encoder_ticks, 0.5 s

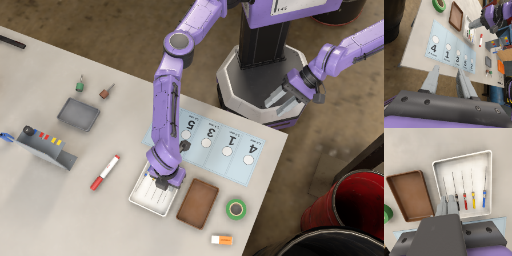R joints 101 48 76 37 -52 -103 56, 627 -557 45, 11 -8 -99, -59 -81 0, 6. L joints 110 12 79 93 96 39 46, 484 -195 128, 20 -74 -65, -48 -65 59, 41. Torso joints 585. Camera 914 -465 1152, -38 1 -92, 21 98 -7
3196,2593,2915,2463,1453,879,2690,6,3304,2184,2948,3103,3138,2489,2568,41,585

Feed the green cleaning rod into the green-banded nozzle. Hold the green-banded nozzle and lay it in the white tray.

3172,2597,2906,2472,1444,921,2676,0,3303,2184,2948,3102,3138,2490,2567,41,585
